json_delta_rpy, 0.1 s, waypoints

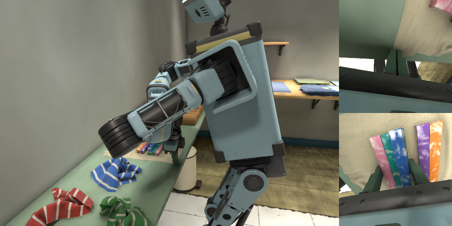R 333 -8 19, 0 1 -100, 100 -3 0, 56. L 214 100 21, 0 -21 -98, -1 -98 21, 1. Base. Camera -40 988 548, 28 -90 -32, -96 -28 -3

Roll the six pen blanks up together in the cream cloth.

{"right": {"position": {"x": 7.5, "y": 0.0, "z": 3.0}, "rotation": {"roll": -0.4, "pitch": 0.0, "yaw": -0.3}, "grip": 0.15}, "left": {"position": {"x": -0.2, "y": -0.4, "z": 0.0}, "rotation": {"roll": 0.3, "pitch": 0.1, "yaw": -0.1}, "grip": 0.00}, "base": {"forward": 0.3, "left": 0.2, "turn_left": 0.0}}
